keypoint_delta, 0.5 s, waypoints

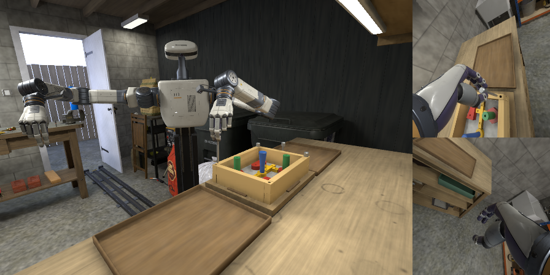R -618 182 744, 0 100 1, 50 1 -87, 38, tips 15 20 125, 24 73 125, 7 73 125, -10 40 66, -22 39 60. L 34 177 713, -1 100 -2, 26 2 97, 9, tips 15 -33 124, 24 -56 125, 6 -59 125, -10 -43 56, -22 -42 51. Base. Camera 384, -1 24 97, 100 4 0

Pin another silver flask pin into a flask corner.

R500500500497500504502500496t500500500i500501500m500500500r500500500l500500500 L491502508500500490505500508t501487496i498507497m500507497r500500500l501500500 B500500500
